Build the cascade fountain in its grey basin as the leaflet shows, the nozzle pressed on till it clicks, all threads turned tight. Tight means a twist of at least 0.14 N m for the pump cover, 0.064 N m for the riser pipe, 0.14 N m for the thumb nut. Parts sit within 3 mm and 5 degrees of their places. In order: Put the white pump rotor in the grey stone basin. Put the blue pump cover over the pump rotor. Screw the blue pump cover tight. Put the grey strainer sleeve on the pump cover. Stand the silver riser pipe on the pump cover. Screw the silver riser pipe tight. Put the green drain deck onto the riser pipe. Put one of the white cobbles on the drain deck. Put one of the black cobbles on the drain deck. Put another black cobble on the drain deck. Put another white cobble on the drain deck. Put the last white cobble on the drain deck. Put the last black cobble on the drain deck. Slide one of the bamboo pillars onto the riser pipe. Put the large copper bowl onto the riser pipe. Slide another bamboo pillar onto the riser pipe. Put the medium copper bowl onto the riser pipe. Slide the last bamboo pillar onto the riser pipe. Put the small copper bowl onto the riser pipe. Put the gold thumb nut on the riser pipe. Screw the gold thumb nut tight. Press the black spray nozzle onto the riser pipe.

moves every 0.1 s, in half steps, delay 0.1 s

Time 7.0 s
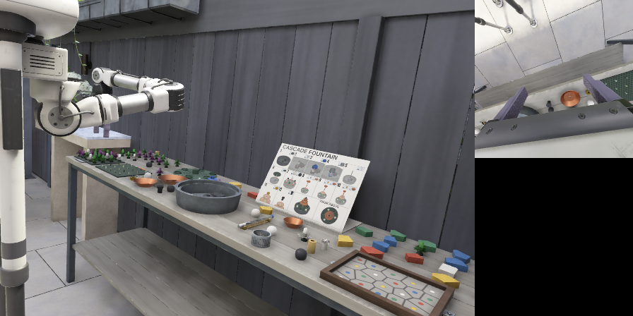C510 R365549591499600500437499577110e442503544

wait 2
R501502499500498500500
R500504497499494499500
R501506496499490499500
R503508494497488497500e499492499
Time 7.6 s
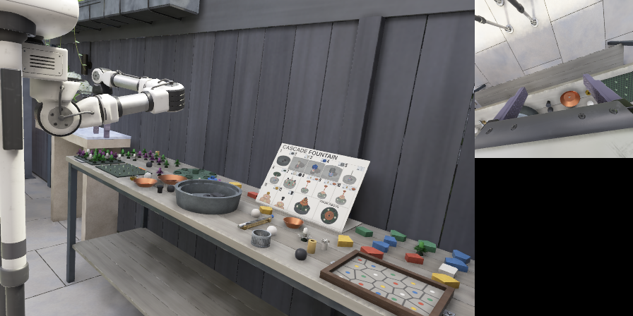C510 R365550591499600500435500576110e442503544

R506512492497484497500e503492494
R506514489496480496500e501492496
R507518487496476496500e500494497
R507520485496472496500e500494497
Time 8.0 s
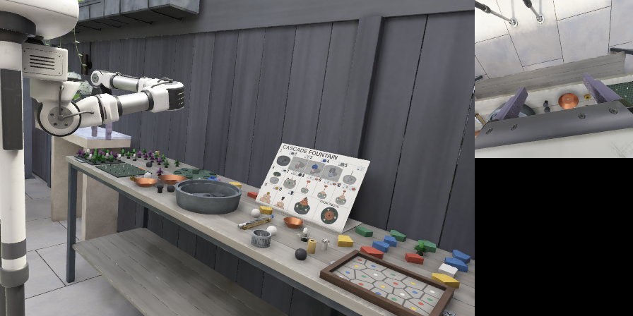C510 R366553589502600498425503567110e443502544

R509522483493470496500e501492496
R512524480492466494500e500494497
R513524479490462496500e501494496
R513526476490460496500e501494496
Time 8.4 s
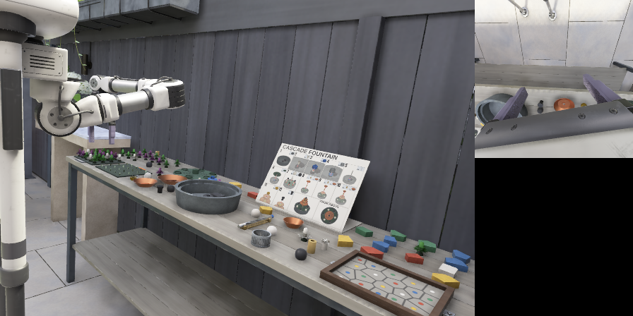C510 R368557585507600494412509547110e443500543

R516528473487456496500e503492494
R517530469486454497500e500490494
R520532469484452498500e503490492
R520534469484450498500e502488493
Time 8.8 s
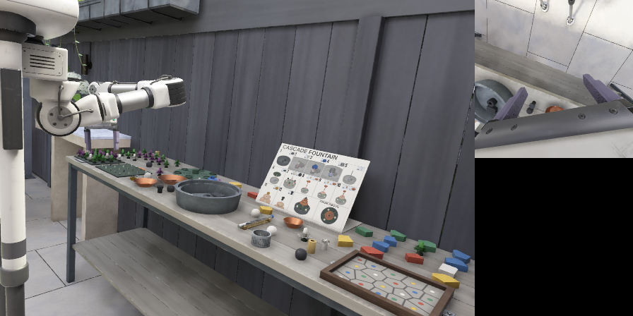C510 R371563580512599489403514520110e443499542

R522536473484448501500e503490492
R521540490493450507500e509488483
R519544529511460517500e517488469
R516536574534478526500e525488457
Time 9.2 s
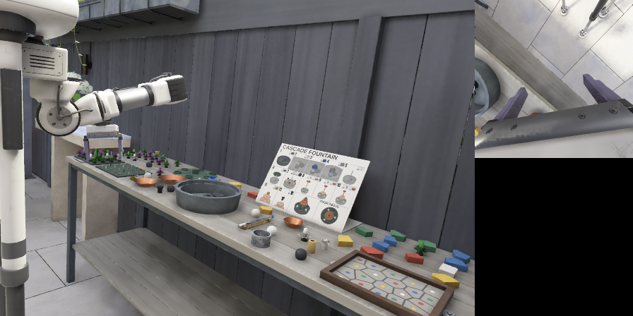C510 R376572576514598487403511479110e444497540

R511518606548494529500e530496454
R512498622556502529500e532504452
R518478628562504529500e530502448
R526460625565502529500e531502442
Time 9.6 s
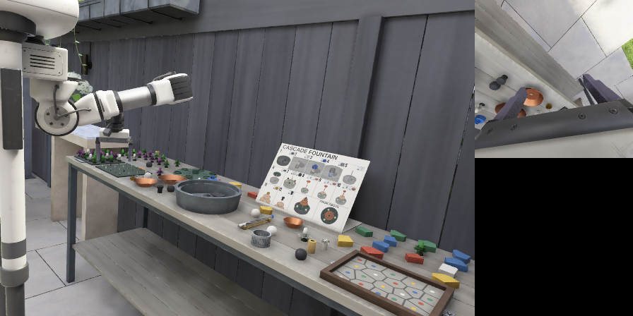C510 R379575595497599516403501475110e450496531

R534444618565498526500e528500442
R538432605565494524500e526502441
R542420593565490521500e525500437
R544408574565486518500e522502437
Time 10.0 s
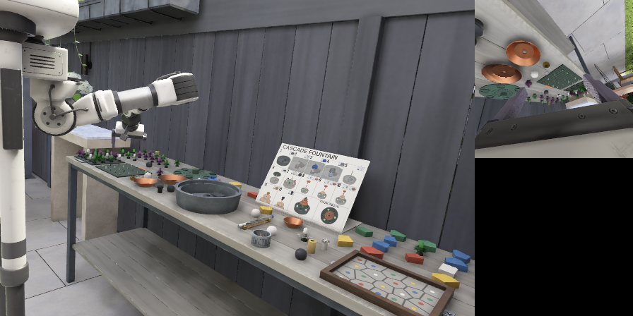C510 R386563621477576561404495471110e455496520

R546402553563482514500e521504435
R545402532559478509500e519504434
R542406512558474505500e517508437
R540410489557470501500
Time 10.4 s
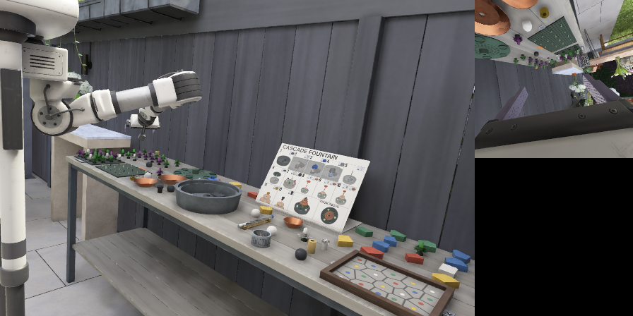C510 R395543631462542582410503457110e459495507

R537418467552466497500e514512431
R539430451550464491500e511512431
R541446433547462485500e508514431
R548462417547462477500e505516428
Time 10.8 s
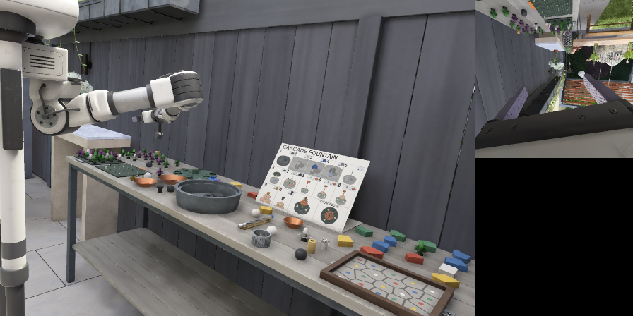C510 R402529624445517582421522442110e461496493

R561482405547462463500e503518425
R577508398548464446500e500522422
R593530401548470431500e497524425
R607546410548476420500e494524428
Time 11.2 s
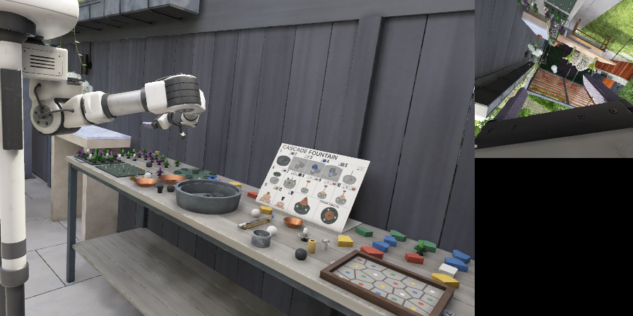C510 R417526602426511567455566440110e462499477

R619556418545482414500e491522433
R626564420541482413500e488522436
R631568414534482414500e487522440
R634570406525482417500e484520440
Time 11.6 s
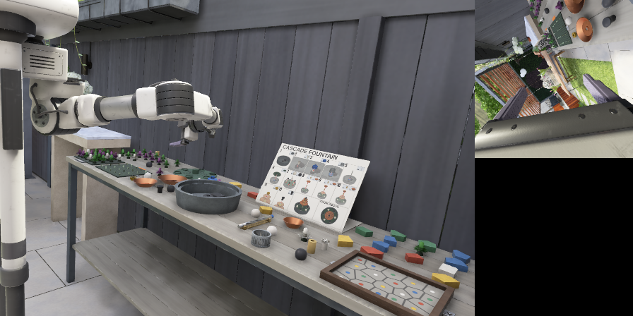C510 R442539585431535563513592463110e460504462

R635570397515482421500e482518445
R633568390507480424500e480518445
R632564383501480429500e480516450
R626560375494480436500e478514452
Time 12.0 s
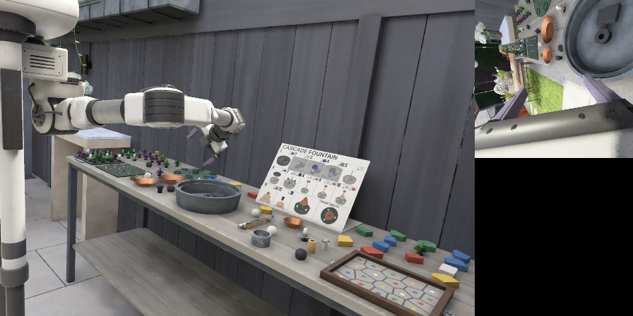C510 R470553563449562559565573478110e456509450

R619558367488480442500e477518453
R612550363484482446500e477516456
R604544360480482453500e477512459
R591536359477484459500e477508464
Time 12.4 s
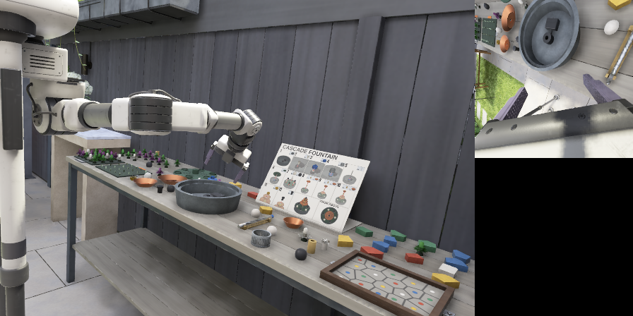C510 R494564534471583547590540485110e451512440

R580532361475486466500e478512466
R571526364475486471500e478514469
R560520369476488476500e481508471
R549520375475490480500e481512474
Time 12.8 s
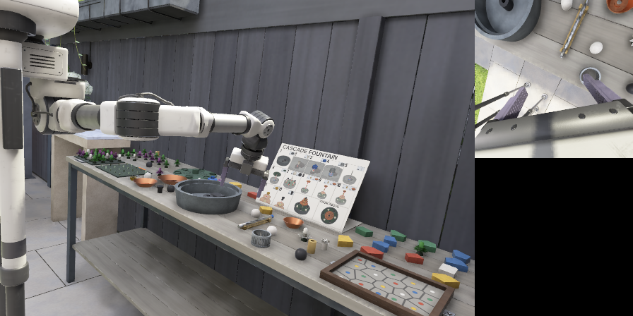C510 R510571505488595529598516490110e447515432

R540512383476490484500e479508476
R531510394478492488500e485510481
R524506404479494490500e486508483
R518506418482494493500e485504484
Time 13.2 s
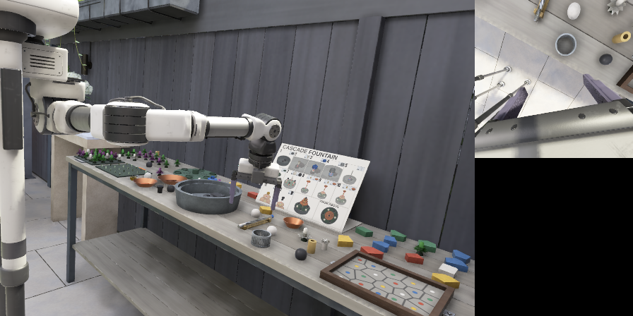C510 R518574481496599513600504495110e442517427

R514504428485496496500e489502489
R509502441487498496500e489500489
R506502455489498497500e492506491
R503502469493498498500
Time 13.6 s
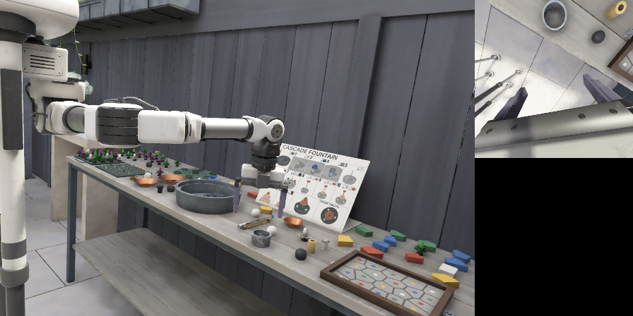C510 R520574467500600503600500498110e440518424

R503500483
hold
hold
hold
B503500501
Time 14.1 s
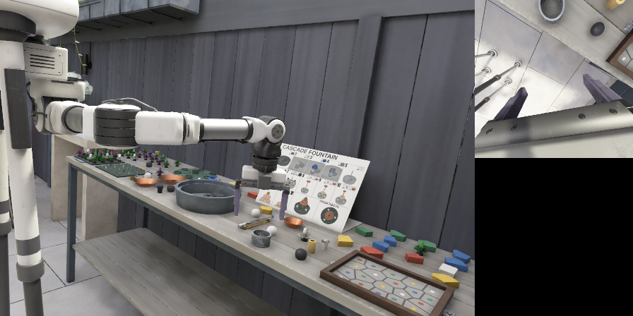C510 R520574463500600500600500498110e439519423

B513499504
B528498509
R503504503 B542497513
B553497517
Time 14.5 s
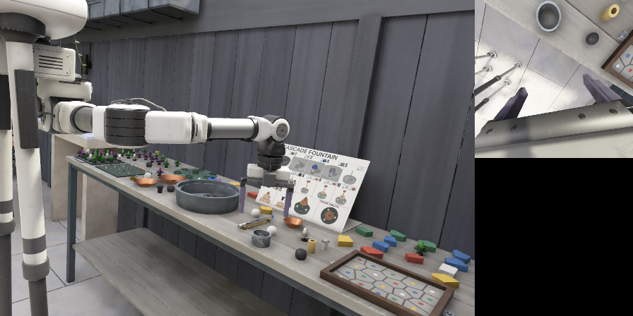C510 R526574471500600501600500500110e443519427

B560497519
B563497520
B561496519
B555497518
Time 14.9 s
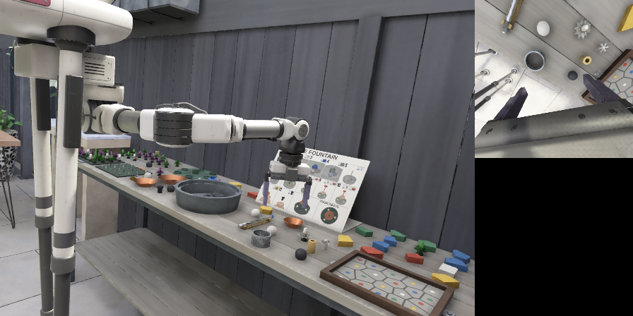C510 R545574497500600500600500505110e464519448

B545497515
B533498511
B519499506
hold
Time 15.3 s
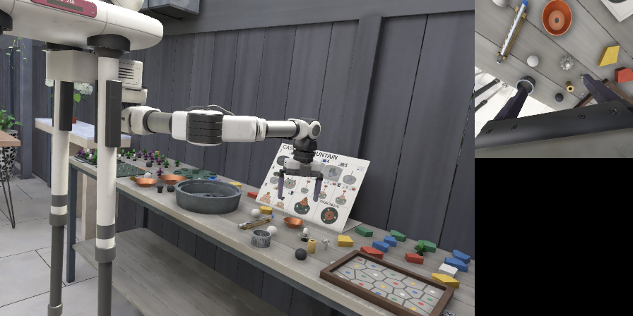C510 R557575516500600500600500509110e480519466

hold
hold
hold
hold
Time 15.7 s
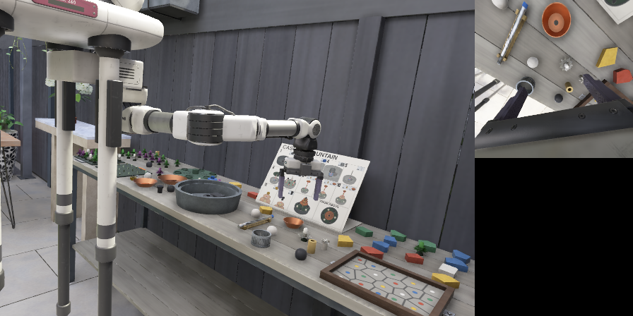C510 R557574516500600500600500509110e481519467

hold
hold
hold
hold
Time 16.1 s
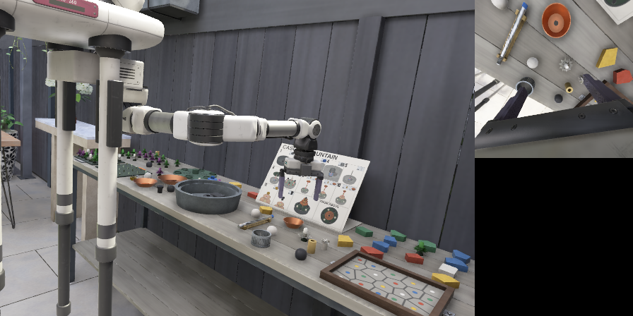C510 R557574516500600500600500510110e481519467

E497506
E487524
E476545
E472554
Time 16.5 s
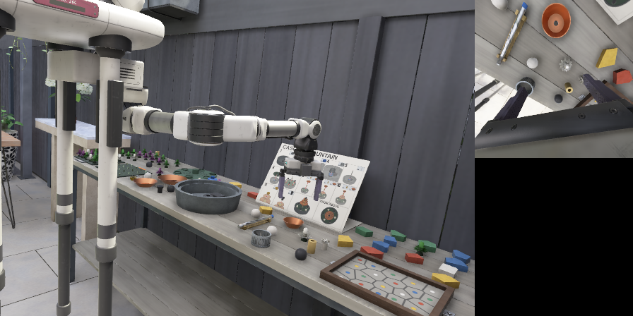C510 R557574516500600500600500510110e481519467

E478542
hold
hold
hold
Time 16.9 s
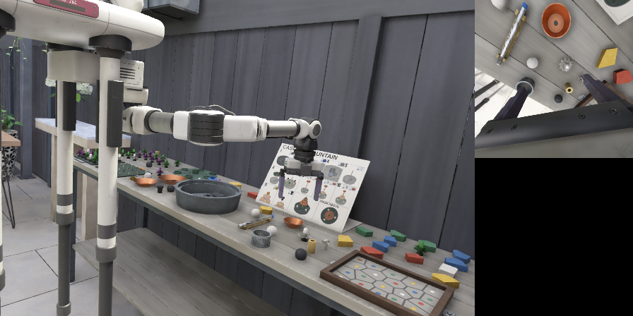C510 R557574516500600500600500510110e481519467

hold
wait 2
R514508492500498500500
R530522482500494500500
R546538472500490500500
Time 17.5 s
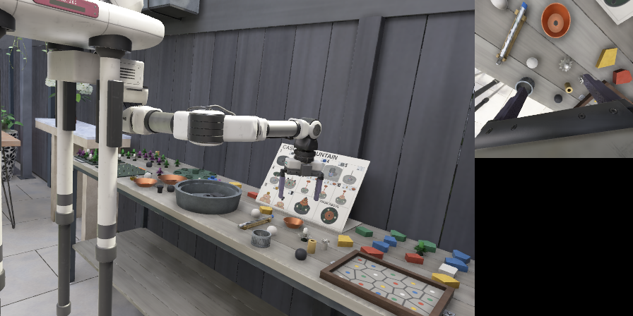C510 R558575516500600500599500510110e481519467

R557548467500488500460
R567554463499486499460
R567558460499486499460
R561560462499488499500
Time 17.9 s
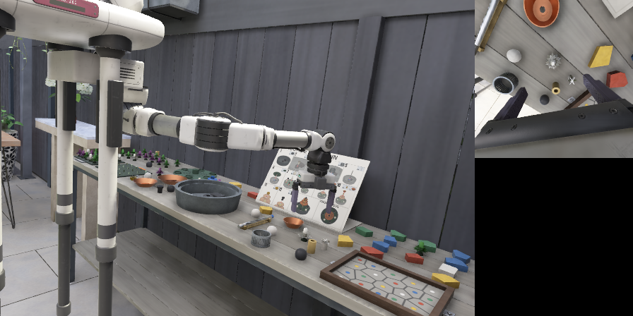C510 R568583510499600501599501517110e486523474

R554558469499490499460
R537550481499492499460
R520538489499494499465
R509522494
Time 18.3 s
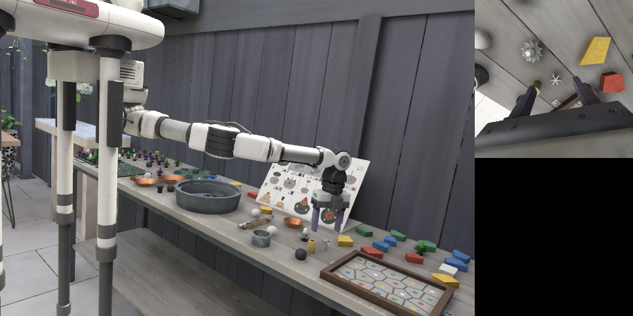C510 R580596503499600500597501526070e492529485

hold
R500500500
hold
hold
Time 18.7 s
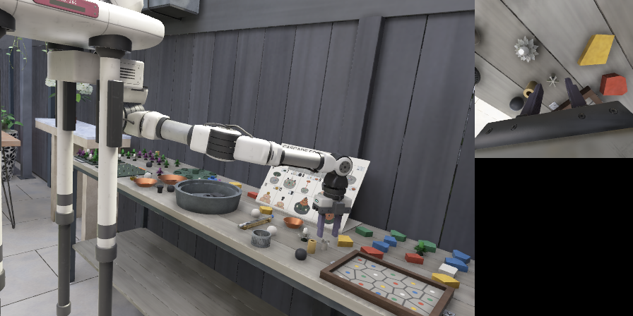C510 R581599502500600500596501527044e492531486

hold
hold
hold
R500502500
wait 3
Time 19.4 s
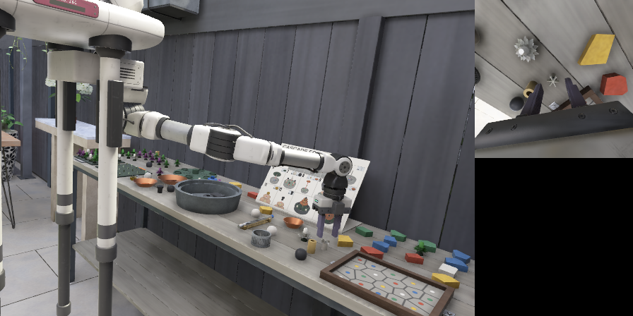C510 R581599502500600500596500527044e492531486

R497512500
R497524500
R499530499
R500526500
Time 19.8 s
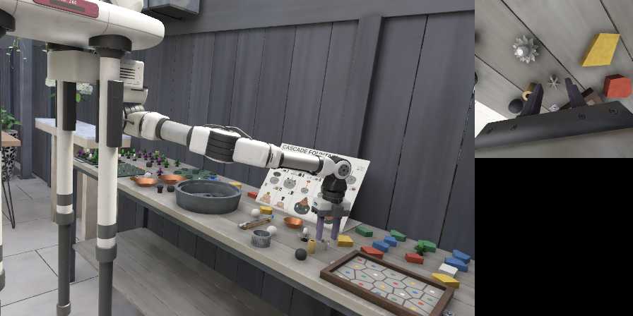C510 R581601502500600500596500527044e492532486

R500516500
hold
hold
R499500499501502499496
hold
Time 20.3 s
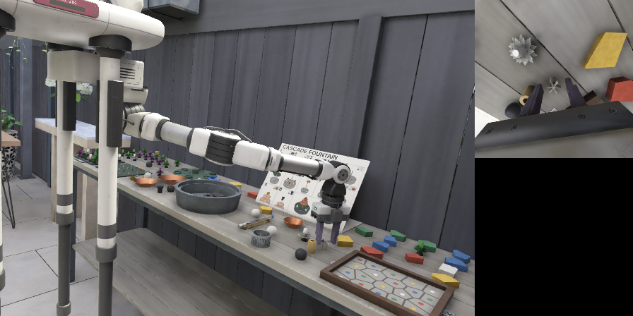C510 R581605502500600500596500527044e492534487

R500500500500500500500
hold
hold
R500500500500500500496
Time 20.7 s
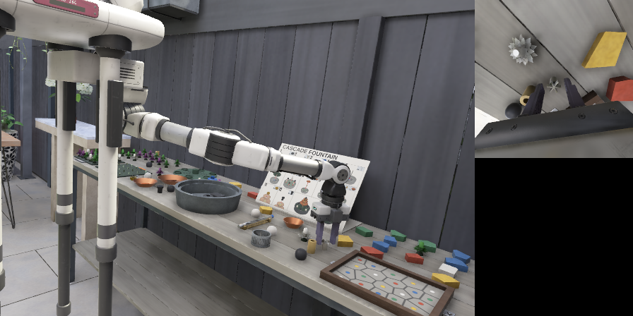C510 R581605502500600500596500527040e492534486

hold
R500500500500500500496
hold
R500500500500500500496
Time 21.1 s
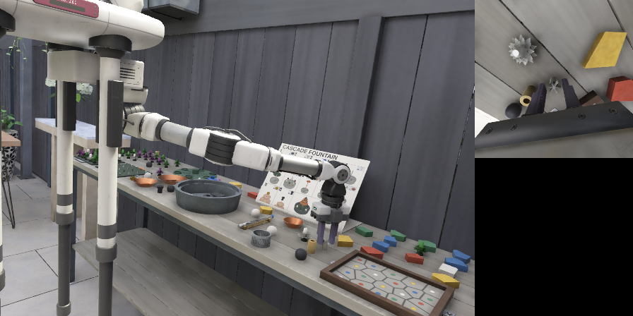C510 R581605502500600500596500527032e492534486

hold
R500500500500500500496
hold
R500500500500500500496
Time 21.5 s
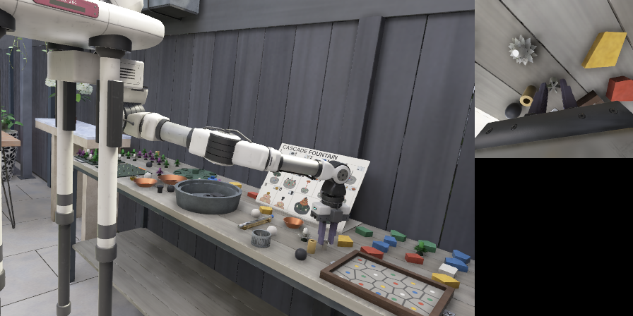C510 R581605502500600500596500527025e492534486

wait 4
R499476501
R496448504
R487420513
R473412524500498500500
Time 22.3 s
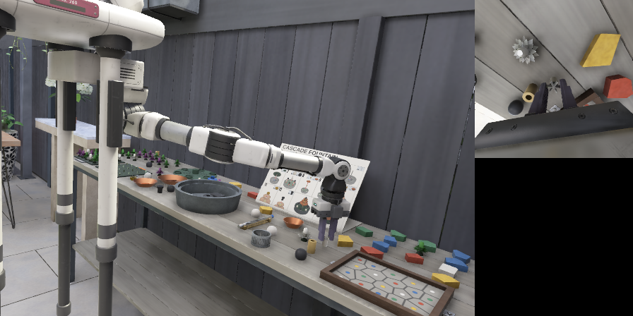C510 R580600502500600500596500527024e492531485

R451422545
R431446561501496501500
R419470571
R414486573
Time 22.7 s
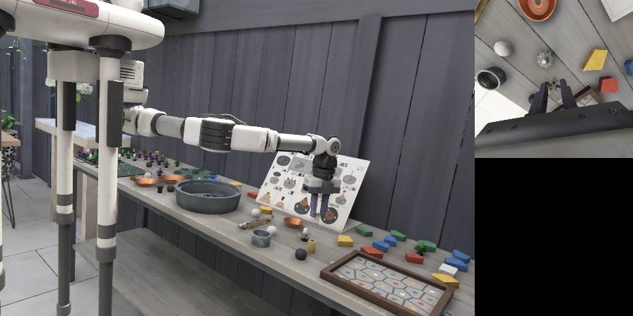C510 R571584511501600500596499528024e487523475

R411494575500498503500
R413498577500496503500e485506479
R413502577
R413502577501498501500
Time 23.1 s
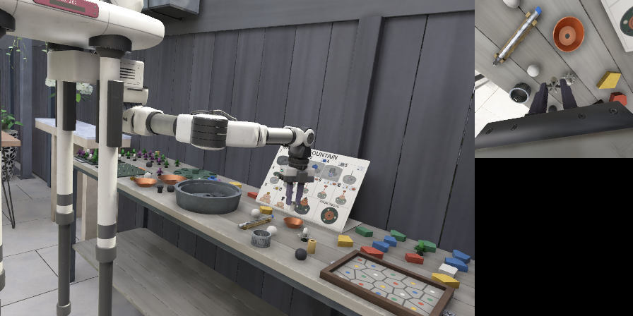C510 R553582526500600499595500530024e483522469

R411502575501498501500
R411502575501498501500
R413502577501496501500
R413500577
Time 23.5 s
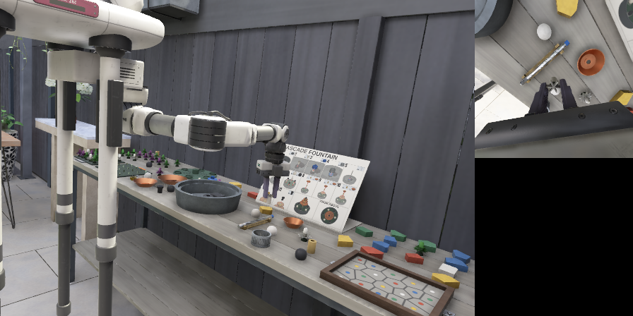C510 R535582542501600500595500532024e482522468

R414500575
R414500575501498501500
R413500574500496503500e525508537
R413500574
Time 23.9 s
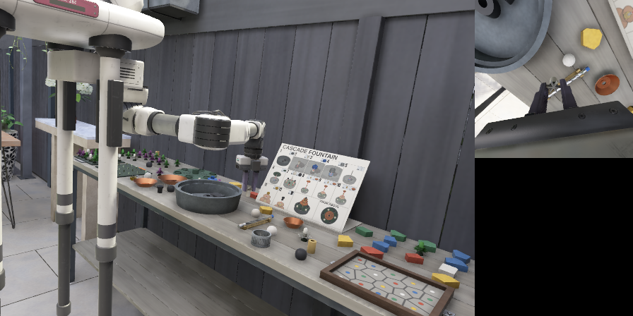C510 R517582557501600500594499533024e485521472

R414502575500498500500
R414502575500496500500
R413504574
R414510573
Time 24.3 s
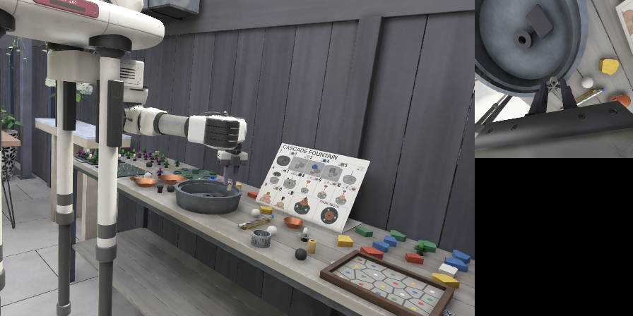C510 R499583573500600500593500536024e491522483

R421526568501498501500
R433542560e522530568
R456548538500498500500
R479544518
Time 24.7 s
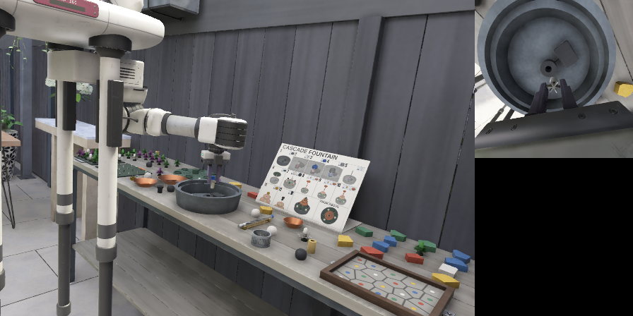C510 R484586586500600500593500537024e497525498

R494528506
hold
hold
hold
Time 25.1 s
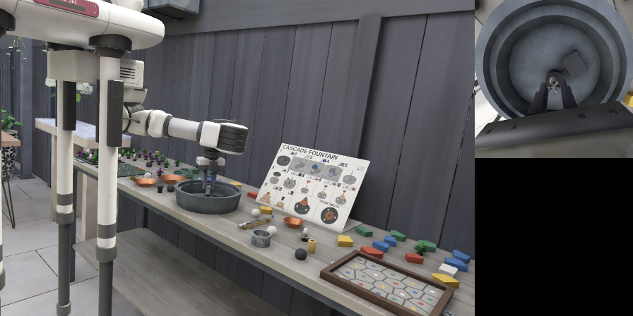C510 R480594590500600500593500537024e498528501

hold
R501506496
R504512493
R503516494
R500514497
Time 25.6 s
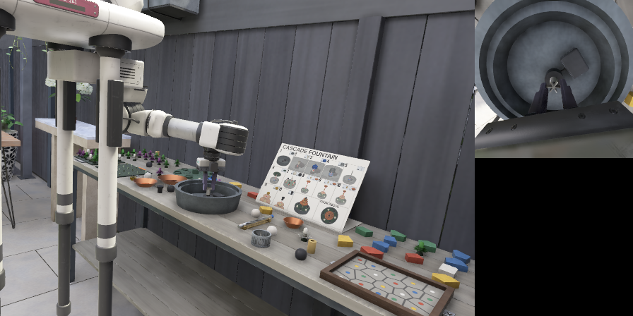C510 R480595589500600500593500537024e498529500

R500508500
hold
hold
R500500500
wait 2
R500512500
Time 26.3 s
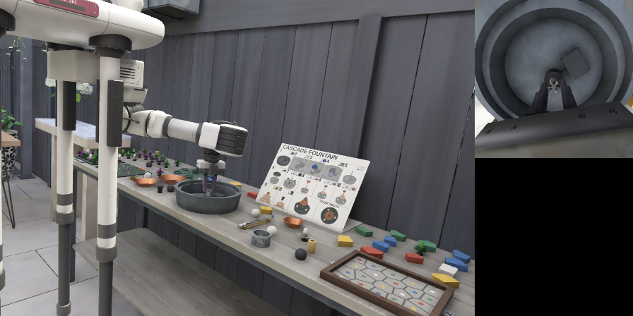C510 R480597589500600500593500538024e498530500

R500522500
R500526500
R500520500
R500512500
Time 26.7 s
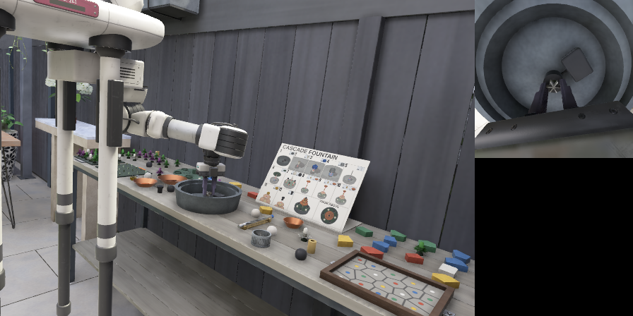C510 R480601589500600500593500538024e497531500

hold
hold
R500508500501500501510
R500508500501500501508
hold
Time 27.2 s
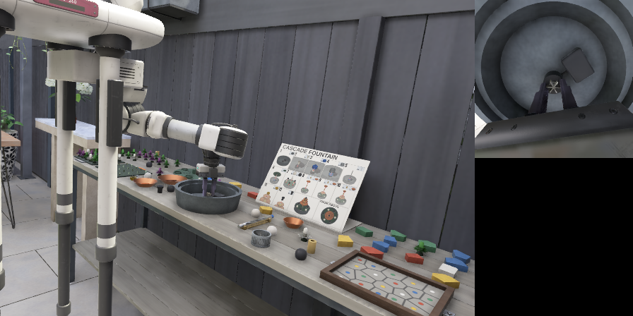C510 R480601589500600500593500538024e497531500

hold
hold
hold
hold
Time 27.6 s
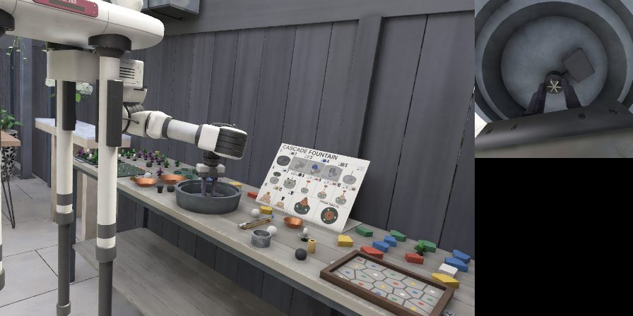C510 R480601589500600500593500538032e497532500

hold
R503482503500498500500
R501458510500496500500
R500436534500486500500
R498432561500476500500e515474561
R499450591500468500500
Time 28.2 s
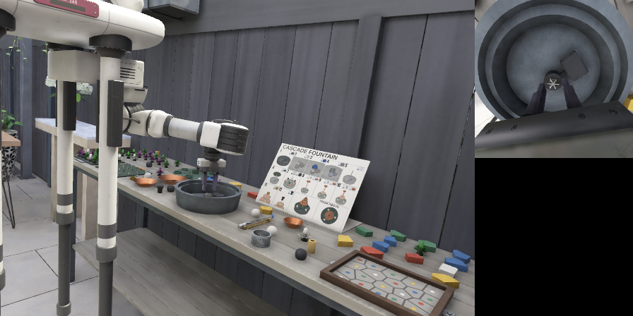C510 R480594591500600500591500541032e498527503

R500476609500466500534
R500490617500464500500
R499496616500464500500
R499500616501464499500
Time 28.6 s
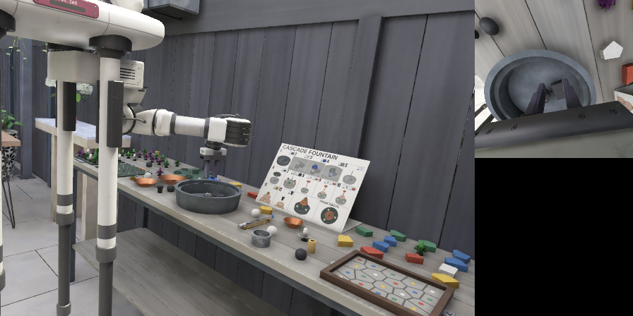C510 R480587613500600500578500562032e501525524

R500500617501464499500
R502500619501464499500
R500500617501464499500
R500502617501464499500
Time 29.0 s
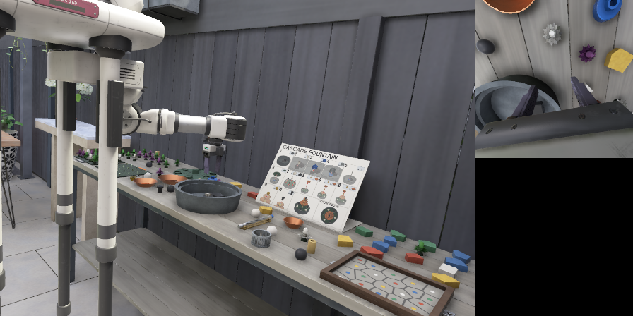C510 R480586634500600499562501578065e497524548

R500502617501464499500
R502506619501462499500
R502512616503462500500
R502528608501464499500
